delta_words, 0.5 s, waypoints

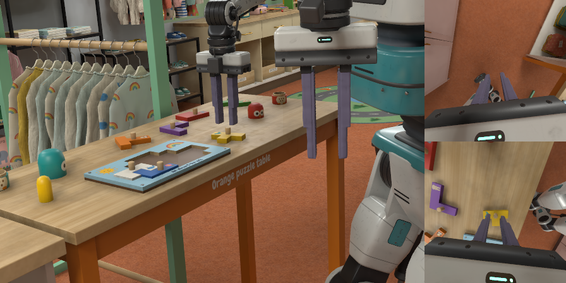R 9 378 1505, 0 100 0, 83 0 -56, 29. L 141 257 822, 0 100 0, -98 0 20, 29. Camera 430, -2 28 96, 100 7 0

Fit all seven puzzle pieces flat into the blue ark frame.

R right 1 down 26 away 2 tipaway 0 L right 0 tipaway 0
